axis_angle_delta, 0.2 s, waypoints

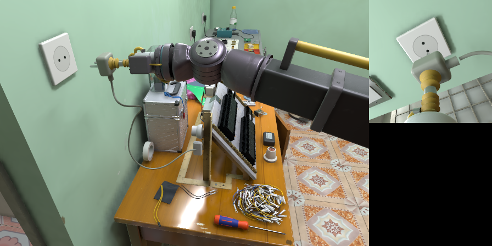R 733 429 1242, 68 73 -4, -19 12 -97, 0. Camera 232 573 1415, 72 -44 -54, -54 -84 -4

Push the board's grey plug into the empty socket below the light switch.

position: 0.4 0.5 0.9; rotation: 0.88 -0.10 -0.45 3.1
